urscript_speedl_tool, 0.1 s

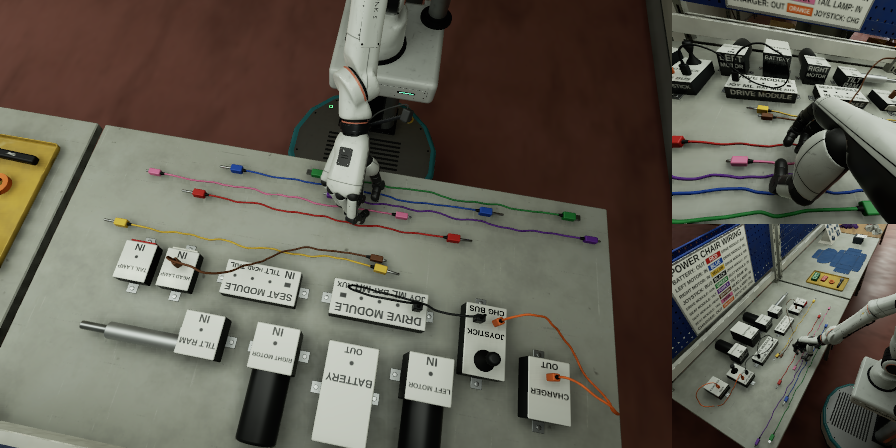R 95 911 411, 37 91 -21, -50 0 -86, 12, tips 25 43 155, 25 91 157, 9 62 105, -14 57 94, -31 56 84. Base. Camera 1790, 1 93 37, 100 -1 0

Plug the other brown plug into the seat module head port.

speedl(in_tool([0.008, 0.014, 0.002, 0.00, 0.00, 0.00]), a=5)
rq_move(232)
set_thumb([0.000, 0.000, 0.000])
set_index([0.000, 0.000, 0.000])
set_middle([0.000, 0.000, 0.000])
set_ring([0.000, 0.000, 0.000])
set_little([0.000, 0.000, 0.000])
set_base([0.000, 0.000, 0.00])
